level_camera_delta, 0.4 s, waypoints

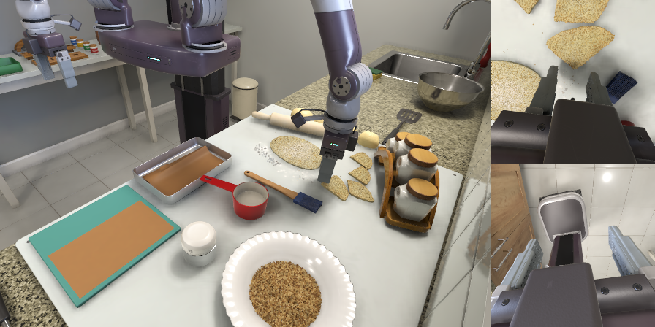R -519 305 775, 0 100 0, -87 0 49, 94. L 211 415 527, 0 100 1, -31 1 -95, 42. Base. Camera 458, 2 60 80, 100 -4 0

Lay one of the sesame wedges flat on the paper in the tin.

R499501500500500500500 L498530500500500500500 B500500500
